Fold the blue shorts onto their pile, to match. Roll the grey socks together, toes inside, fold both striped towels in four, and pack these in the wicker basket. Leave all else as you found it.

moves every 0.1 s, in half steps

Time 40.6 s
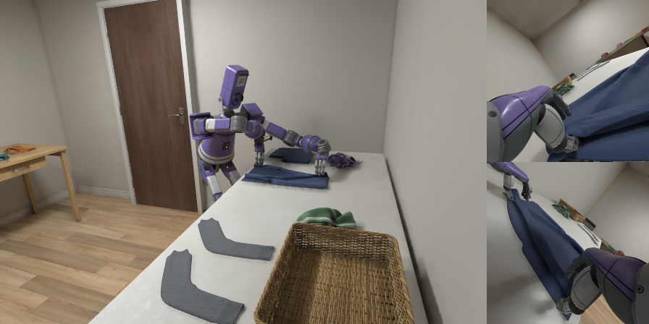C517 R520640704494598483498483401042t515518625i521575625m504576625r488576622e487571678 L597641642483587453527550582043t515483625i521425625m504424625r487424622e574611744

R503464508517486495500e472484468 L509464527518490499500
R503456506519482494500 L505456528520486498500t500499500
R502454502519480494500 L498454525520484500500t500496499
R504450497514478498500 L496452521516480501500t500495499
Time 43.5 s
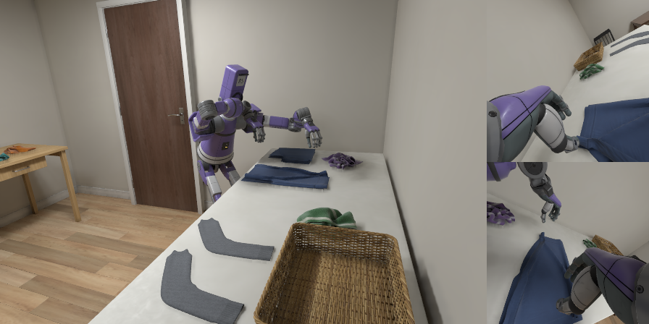C517 R517598687505600493558492419042t515518625i521575625m504576625r488576622e446546658 L591603658507597475474526593042t515482624i521425625m504424625r487424622e584591761

B496484520
B496480525
B495476530
B494474533
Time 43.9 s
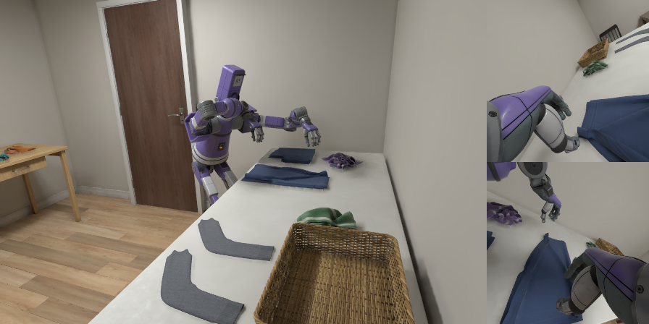C517 R514598689505600493564492423042t515518625i521575625m504576625r488576622e446546655 L591603666509597476468526591042t515482624i521425625m504424625r487424622e577591768

B494470537
B494468541
B493465544
L500500498 B493464546
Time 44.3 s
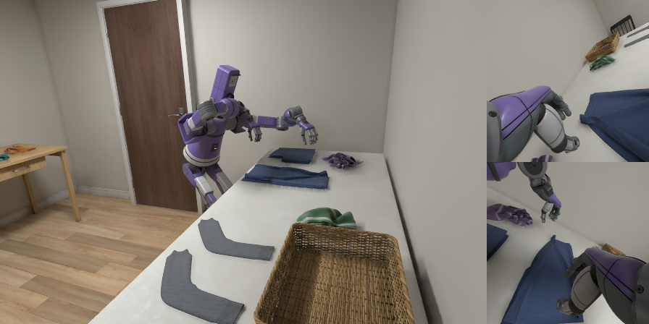C517 R510598692506600494573492432042t515518625i521575625m504576625r488576622e447546650 L589603678512597477457526586042t515482624i521425625m504424625r487424622e563591777

B493462547
B493460549
B492460550
B492459552
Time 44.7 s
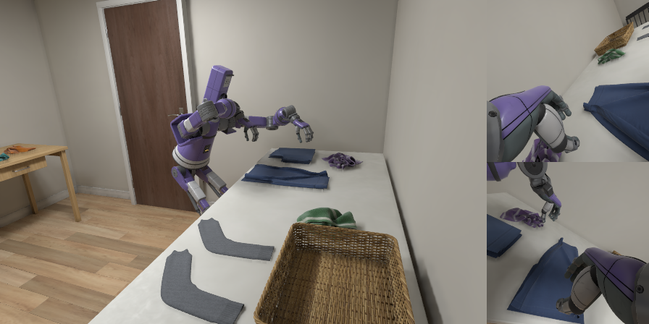C517 R505598695507600495582492443042t515518625i521575625m504576625r488576622e448546644 L585603692515597479445526579042t515482624i521425625m504424625r487424622e546591786

B492459552
B493460550
B493461549
B493463547
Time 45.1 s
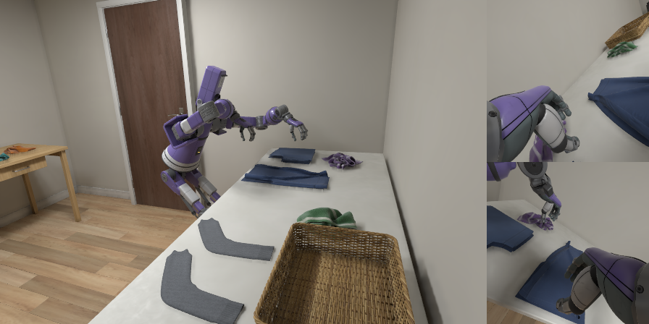C517 R500598697507600496589492455042t515518625i521575625m504576625r488576622e451546638 L579603706518597481434526571042t515482624i521425625m504424625r487424622e527591793

B493464546
B494467541
B494469538
B494472535
